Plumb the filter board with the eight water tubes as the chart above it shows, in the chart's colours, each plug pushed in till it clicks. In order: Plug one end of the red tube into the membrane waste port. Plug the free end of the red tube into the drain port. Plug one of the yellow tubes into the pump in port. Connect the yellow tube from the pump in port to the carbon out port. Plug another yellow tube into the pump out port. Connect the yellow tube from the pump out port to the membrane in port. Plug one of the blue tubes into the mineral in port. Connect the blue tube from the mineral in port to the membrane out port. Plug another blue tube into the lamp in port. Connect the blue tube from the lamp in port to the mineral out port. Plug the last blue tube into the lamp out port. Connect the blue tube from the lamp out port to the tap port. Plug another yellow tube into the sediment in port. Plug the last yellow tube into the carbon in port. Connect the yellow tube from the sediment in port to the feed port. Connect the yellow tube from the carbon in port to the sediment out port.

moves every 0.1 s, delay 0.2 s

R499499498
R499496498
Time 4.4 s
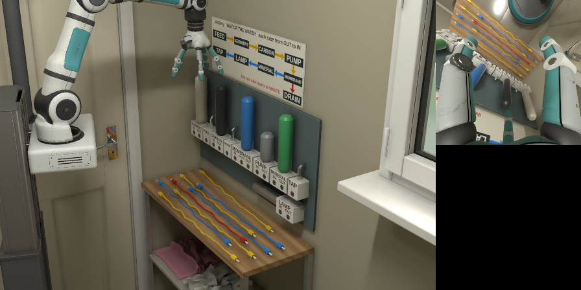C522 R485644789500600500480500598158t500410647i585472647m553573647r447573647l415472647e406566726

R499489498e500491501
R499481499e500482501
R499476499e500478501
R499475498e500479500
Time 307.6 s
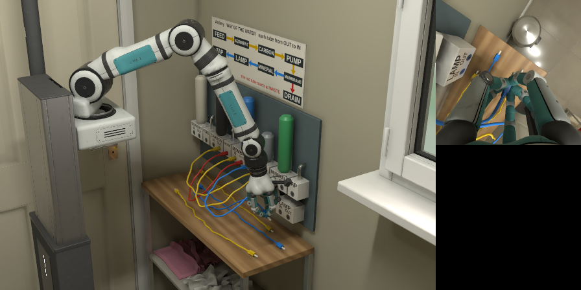C522 R544743707519598499403519482010t500492641i511496642m504512643r493517645l490492642e479595716

R495439500
R496439501i478513481m485467467r513460464l529518470
R496438501
R496438500t499517487i479514481m486466466r512460463l529519469
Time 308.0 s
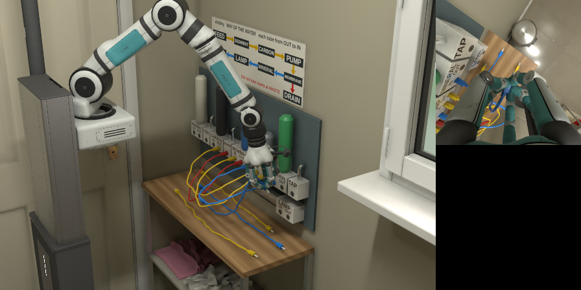C522 R542714708519598499403519482010t500492641i511496642m504512643r493517645l490492642e463573719

R497438499
R496439499t499517488r512459463l529520469
R496439499500499500500t499517488i480515482l529521469
R494439498502495497500
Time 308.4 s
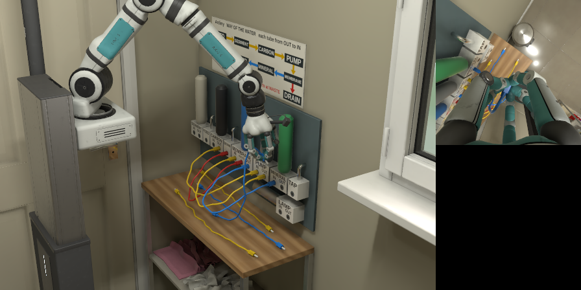C522 R541687708519598499403518482010t500492641i511496642m504512643r493517645l490492642e448562721

R491439496504491493500t499517488m487465466r511458462l529522468
R484441493504487490500
R476447490504485487500t499516488i481514483m487465465l529523467
R465462486504486488500
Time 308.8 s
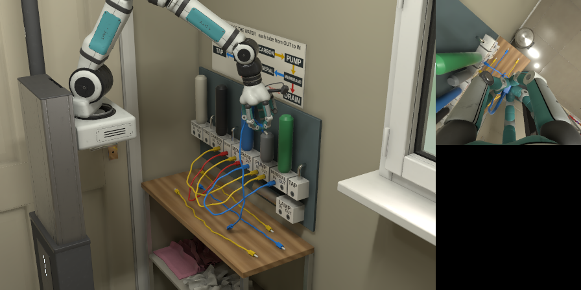C522 R539665707524597503406524476010t500492641i512497643m504513643r493517645l490492642e436555722

R457482483504487491500t499516488i481515483m488464465r511457461l529524467
R461513485506488496500t499516489r510457461
R470540490507488499500t499516489i482515484l529525466
R483556495508487501500t499516489
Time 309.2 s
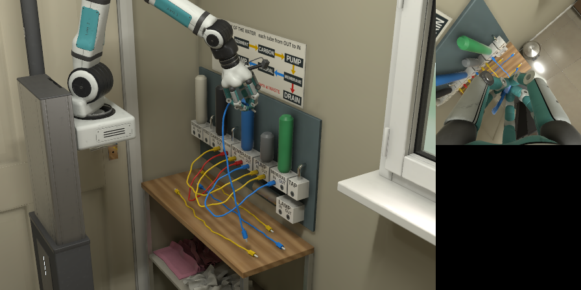C522 R525648702539591514418541459010t500492641i512497643m504513643r492516645l490492642e414549724

R492559498508486500500t499516488
R497560501508486498500t499516489m489463464r510457460l528526465
R499560504508487497500t498516489i483515485
R501560506506487495500t498516489l528527465
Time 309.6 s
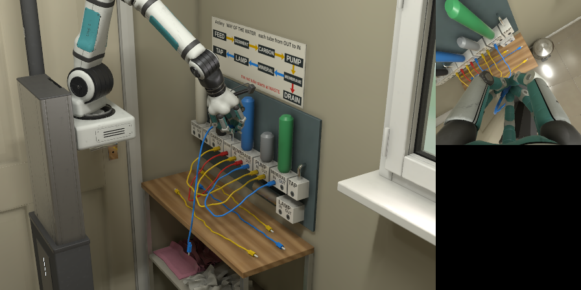C522 R517669700536588531428547450010t500492641i512497643m504513643r492516645l490492642e423551717

R503559508505487493500t498516489i483516485r509456460
R505559511504488491500t498516489l528527464
R508558513502488489500t498515489m490462463l528528464
R511556517500487488500t498515490i484515486
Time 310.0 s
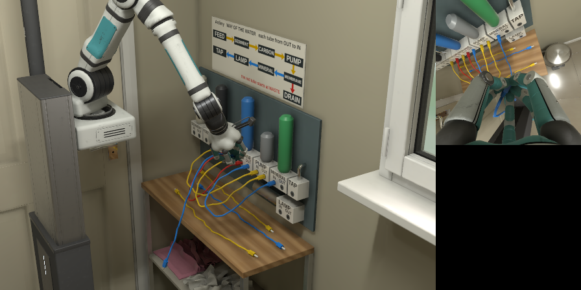C522 R517695703534582547442557442010t500492641i512497643m504513643r492516645l490492642e443562704

R513554519499487487500t498515490
R516553521497486485500t498515490l528529463
R518552522494486484500t498515490
R520551522492487483500t498515490
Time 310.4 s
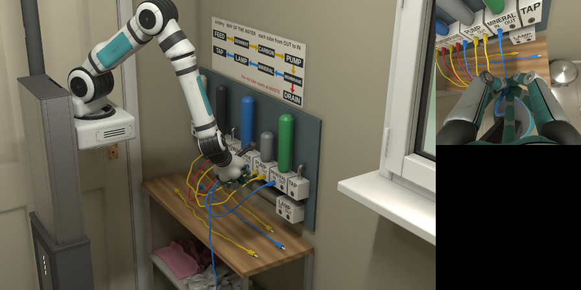C522 R522720710537575555464566434010t500492641i512497643m504513643r492516645l490492642e462580696

R522550522491487482500t498515490i485515487m490461462l527530462
R526548522489486481500t498515490
R529544522488486480500t498515490m491461462l527531462
R528532520489488483500t498515490
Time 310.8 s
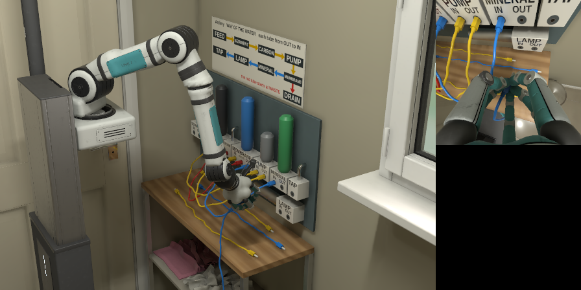C522 R532742719543571556494564423010t500492641i512498643m504512643r492516645l490492642e476601696

R524519517491492487500t498515490l527532461
R518509512495496492500t500520484i469508471m483469468r521466466l531516471
R512504509
R508500505t500518487i471508475m484471472r519467470l529515474
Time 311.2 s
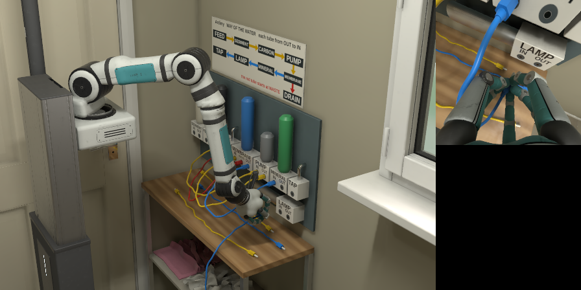C522 R544757727550568553522549416010t500492641i512498643m504512643r492516645l490492642e484617702

R504499503t500513492i478506482m488476480r515472478l523513482
R501499501t500512493i479505484m489477482r514473480l522513483
Rr514473479l522513482
Rt500512492
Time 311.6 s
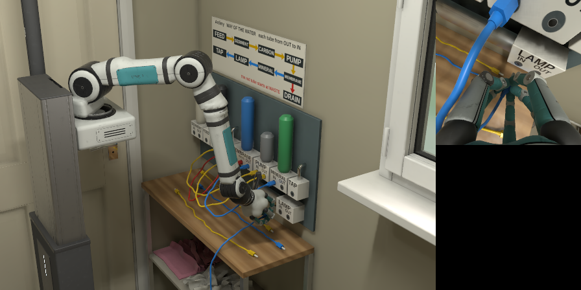C522 R548759729551568553524548415010t500492641i512498643m503513643r493517645l490492643e485620705

hold
hold
hold
hold
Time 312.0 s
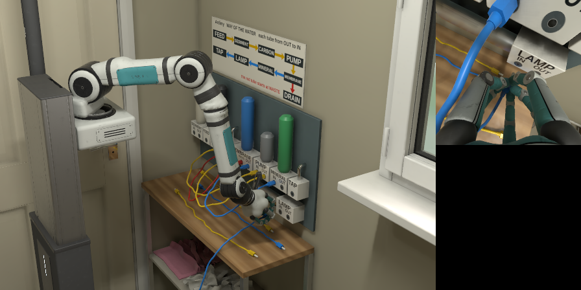C522 R548759729551568553524548415010t500492641i512497643m504512643r493517645l489492643e485620705

hold
R506497505497499504500i480507483l524513480
R512496509495499507500
R513497509496500505500t500514490i478508481m487477480r515472477l525514478
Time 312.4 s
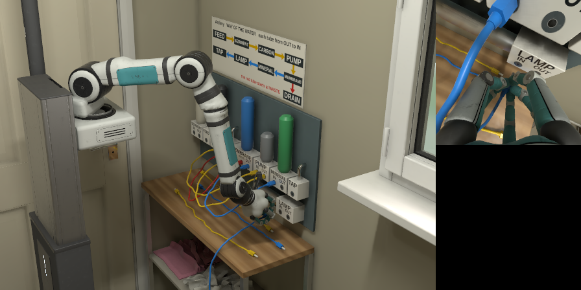C522 R548759729551568553524548415010t500492641i511496643m504512643r493517645l489492643e485620705

R509499506t500513491i480508483m488478482r514473479l524513480
R505501503
R503502501
R501503501
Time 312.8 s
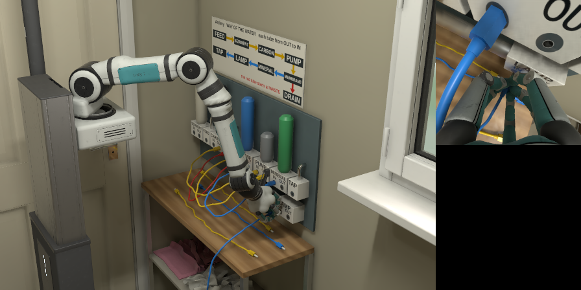C522 R553759732546574550521545413010t500492641i511497643m503512643r493517645l489492643e486618710

R500502501
R500501501
R501500501
R501499502t500515489i477509480m486476478r516470475l527514476
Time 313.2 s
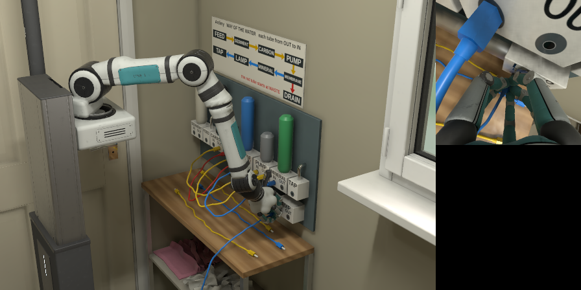C522 R554760733546574550521545413010t500492641i511497643m503512643r493517645l489492643e486620710

R502498503t500518486i474510476m485473474r518467470l530515471
R503498503t500520484i471511472m483470470r520465466l533517467
R504498504t500519485i470509472m484469469l531517469
R504499504
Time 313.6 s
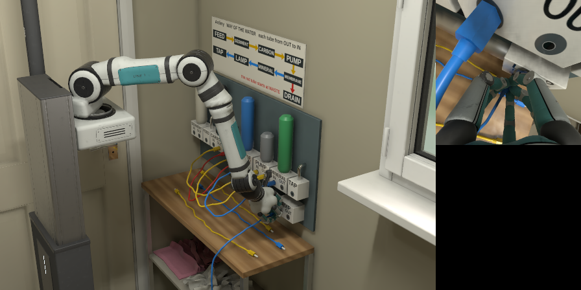C522 R554760733546574550521545413009t500493641i511497643m503512643r493517645l490492643e486620710

R505499504m484469469
R505499504
hold
hold
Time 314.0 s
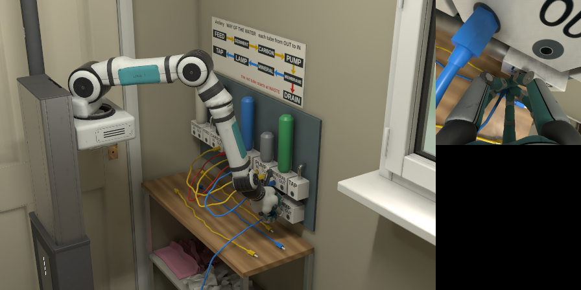C522 R555760733546574549521545413009t500493640i510497642m502512643r493516645l489492643e487620711

hold
R500500501500500500500
hold
hold
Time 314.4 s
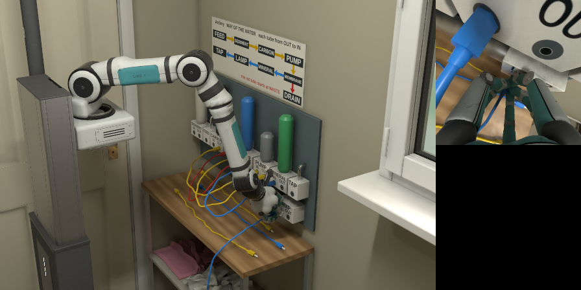C522 R555760733546574549521545413009t500493640i510497642m502513643r493516645l489492643e486621711

hold
R499499500
hold
hold
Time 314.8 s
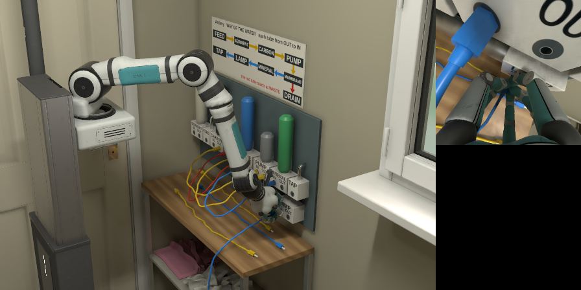C522 R555760733546573550521545413009t500493640i511497642m502512643r493516645l489492643e486620710

Ri471509472m485469469r519465466l530517469
Ri472509472r519466466
Rm486469469
Rr518466466
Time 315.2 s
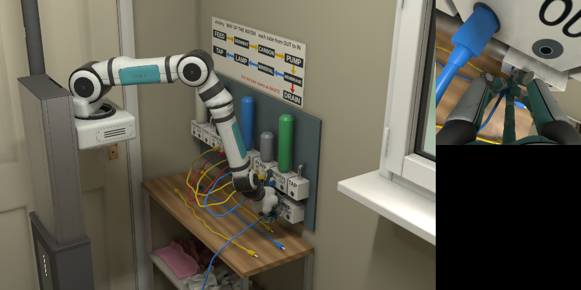C522 R555760733546574550521545413009t500493640i511497643m502512643r493516645l489492643e486620710

Rm487469469l529517470
Rt500518485i473510472m486470469
R500499501t500515488i476509477m489473474r515469472l525515475
R503499503t500502497i491504492m498486490r505482488l510509491
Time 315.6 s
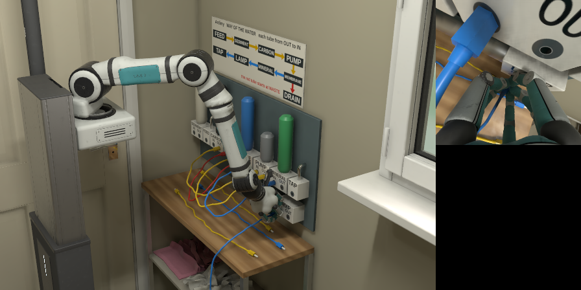C522 R555760733546574550521545413009t500493640i511497643m503512643r493516645l489492643e486620710

R504499504t500488504i508499502m510502501r493497499l492503502
R503499503t500484506i514497505m514508504r490502502l486501505
R501499501t500485506i517496506m515510506r491503502l485501505
R499499500i519495508m508506504l488502504
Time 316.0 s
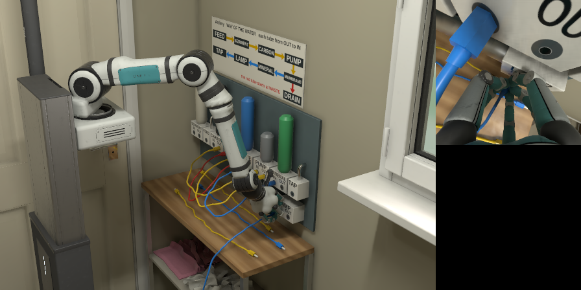C522 R555760733546574549521545413010t500491640i510497642m505510641r491516645l487491643e486621711

R498499499502500497500t500498501i520494508m502502501r497501501l493504502
R497500499505502491500i520493508r500500501l500502500
R496501498507503487500i519493506m498500500r502499500l503501499
R495502498508503485500i516493504l504500499
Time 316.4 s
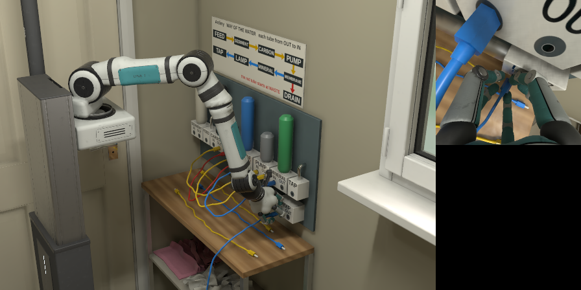C522 R554760733548572550521546414034t500476646i515496644m517519647r483520647l473493648e486621710

R494502498509503485500m498500500r503499499
R493502498509504485500i507496502
R494501497506503489500i502498501l502499500
R496501498i493503498l501499499
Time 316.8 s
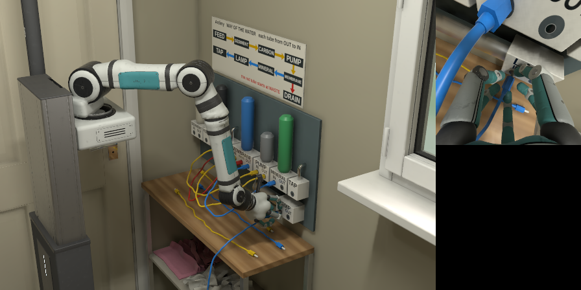C522 R553761732563555555527551418032t500476646i530490649m516519647r484519647l476494647e486629705

Ri490504497
Ri490504497m499499500r501500500l501500499
hold
hold
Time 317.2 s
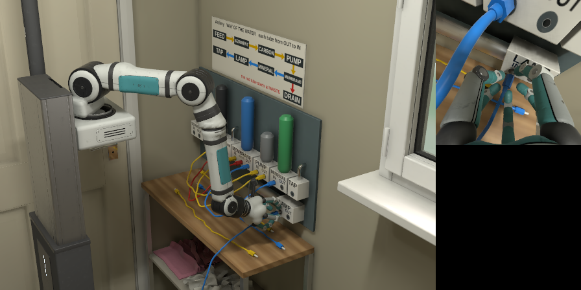C522 R552761732569546556530552420032t500476646i528491648m515519647r486519647l477493647e486634703

Rm499500500
hold
hold
hold
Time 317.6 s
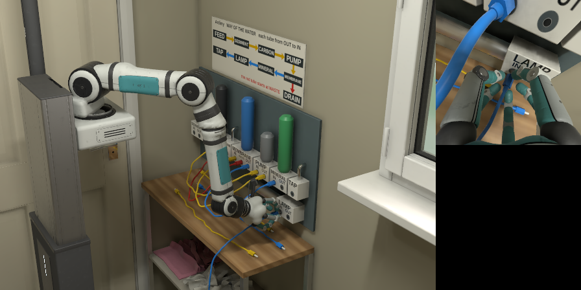C522 R552761732569546556530552420031t500476646i522492647m514518647r486519647l478493646e486634703

R498500500t500501500i497501500m499498500r501498500l502500500
R497501499t500504500i495502500m497496500r503496500l504501500
R497501499i495502500m497496500
Rt500504500i495502500m497496500r503496500l504502500
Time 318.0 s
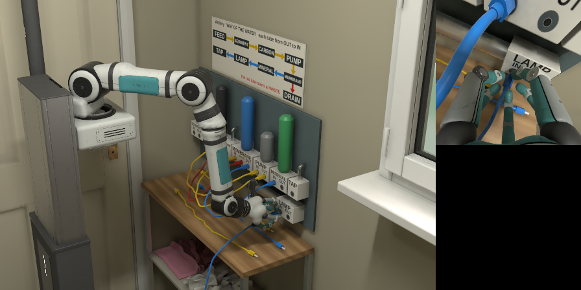C522 R552761732569546556530552420030t500477646i522493647m513518647r487519647l478493646e486634703

Rt500504500i495502500m497495500r503496500l504502500
Rt500504500i499500499m497495500r503496500l504502500
R500498501t500504500i500500499m496495499r503496499l505501500
R501498502t500504500m496495499r502497499l505501500
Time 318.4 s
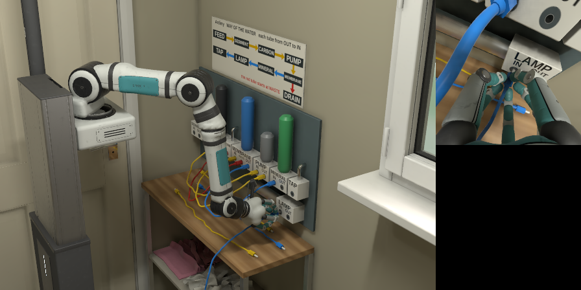C522 R551762731569546556530552420018t500482646i516495647m510513647r490514647l483495647e486634703

R504497503m499499500r500500499l501500500
R507497505t500511493i483506490m490485489r511485489l517506489
R511497507500500499500t500521485i469510477m481473474r521473475l532510474
R512498508t500529476i462512465m476465459r526464460l542514458
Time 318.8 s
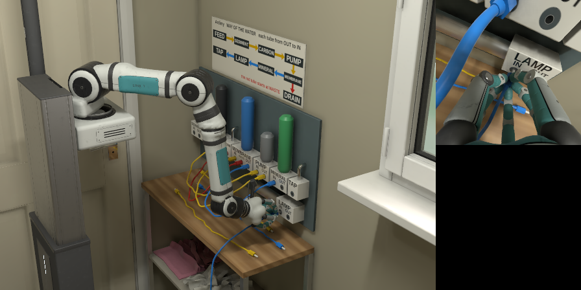C522 R552762732569546556530552420013t500485647i517494646m508511648r490513647l484495648e486634703

R512500509t500527479i464511467m477465461r523465462l540515460
R511500509i464510467m478466462r523466463l539515463
R509501508500500500500
R507501507
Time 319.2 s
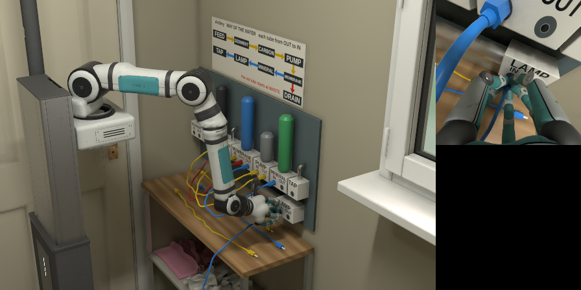C522 R555761733570545556530552420008t500488644i512498644m505510646r493512646l487494646e487634705

hold
hold
hold
hold
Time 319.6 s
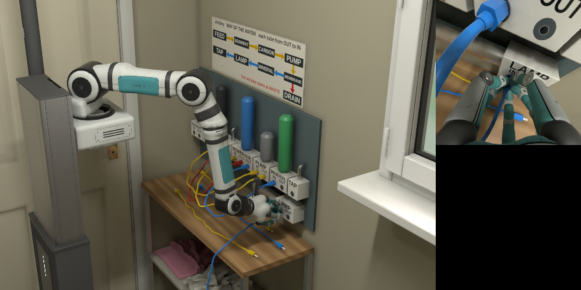C522 R556761733570545556530552420008t500489643i512498644m504511646r493512646l487494646e487634706

hold
hold
hold
hold
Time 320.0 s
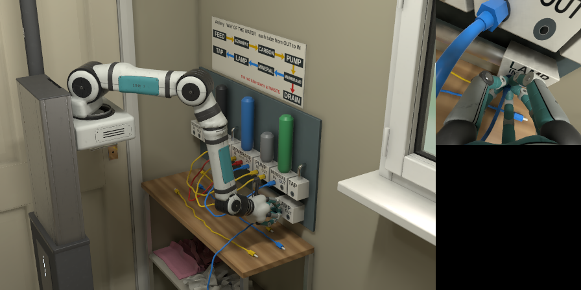C522 R556761733570545556530552420008t500489643i512498644m504511646r493512646l487494646e487634706

hold
hold
hold
hold
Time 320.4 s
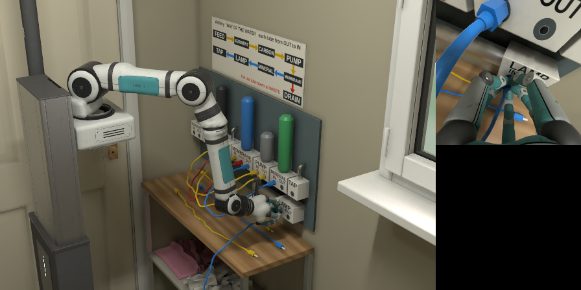C522 R556761733570545556530552420008t500489643i512498644m504511646r493512646l487493646e487634706

hold
hold
hold
hold
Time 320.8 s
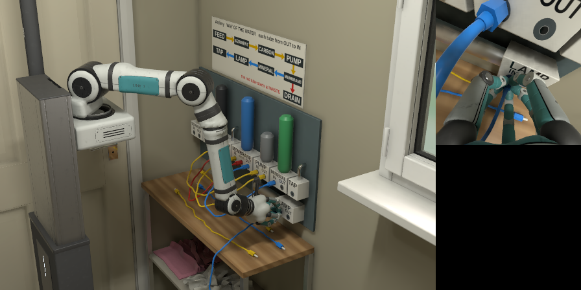C522 R556761733570545556530552420008t500489643i512498644m504511646r493512646l487493646e487634706

hold
hold
hold
hold
